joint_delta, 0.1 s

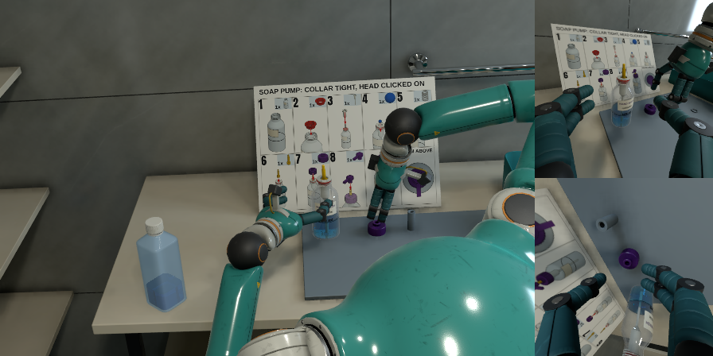R joints 139 98 -109 124 -97 68 109, 512 -328 887, 37 -8 -93, -55 79 -28, 48, tips 0 -33 145, 12 32 146, -12 32 147. L joints 65 13 -22 109 -136 49 -99, 547 -152 952, 45 -89 -9, -89 -45 0, 83, tips 0 51 145, 12 -50 147, -12 -49 146. Torso joints 356. Base. Camera -578 674 1768, 73 -48 -48, -58 -81 -7

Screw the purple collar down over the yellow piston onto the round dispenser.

R483462499424584510437501t500499500i500500500m500500500 L500500500500500500500501t500501500i500500500m500500500 B500500500
